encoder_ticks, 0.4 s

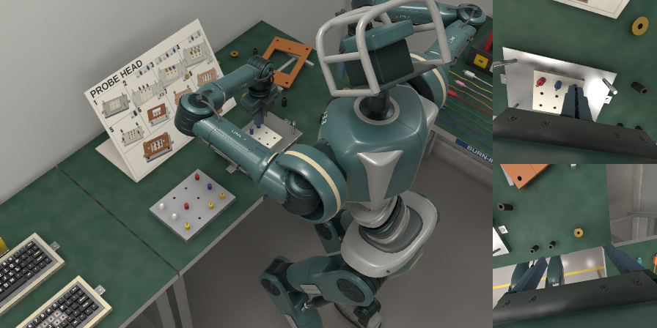R joints 61 88 -50 134 -83 98 -134, 300 -340 140, 1 0 -100, 0 -100 -1, 110. L joints 99 9 -107 95 -82 74 -96, 405 -29 62, 0 0 -100, 0 -100 0, 3. Torso joints 328. Base. Camera -385 871 1357, 43 -45 -78, -74 -68 -1
2741,3052,1476,3567,1100,3161,518,110,3179,2148,836,3132,1119,2891,956,3,328,0,0,2048

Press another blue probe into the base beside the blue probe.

2741,3048,1477,3563,1101,3165,518,110,3165,2146,825,3127,1109,2881,956,0,327,0,0,2048
